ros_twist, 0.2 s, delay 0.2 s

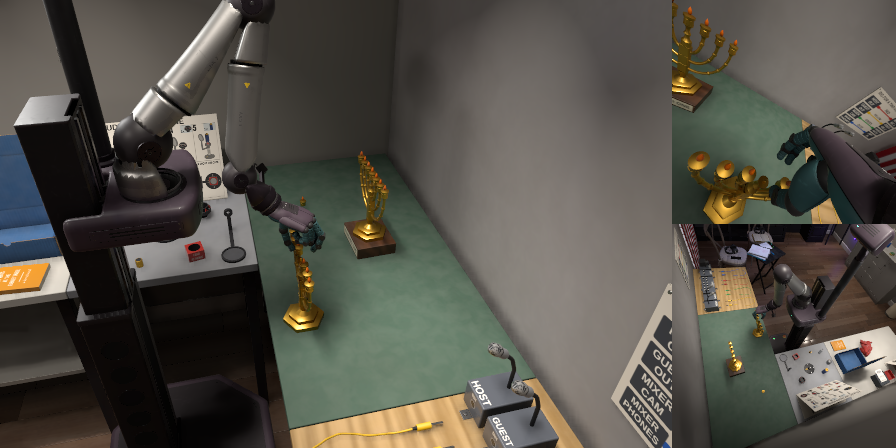R 374 -49 250, 8 -4 -100, 96 -26 8, 36, tips 15 21 124, 24 72 125, 6 73 125, -10 40 66, -21 39 60. Base. Camera 205 -1036 1024, 20 79 -58, 97 -24 0

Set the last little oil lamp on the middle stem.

twist: {linear: {x: 0.032, y: 0.230, z: 0.056}, angular: {x: 0.01, y: 0.04, z: 0.43}}
gripper: {position: 0.036}
thumb: {thumb_x: 0.000, thumb_y: 0.000, thumb_z: 0.000}
index: {index_x: 0.000, index_y: 0.000, index_z: 0.000}
middle: {middle_x: 0.000, middle_y: 0.000, middle_z: 0.000}
ring: {ring_x: 0.000, ring_y: 0.000, ring_z: 0.000}
little: {little_x: 0.000, little_y: 0.000, little_z: 0.000}
cmd_vel: {linear: {x: 0.000, y: 0.000}, angular: {z: 0.00}}
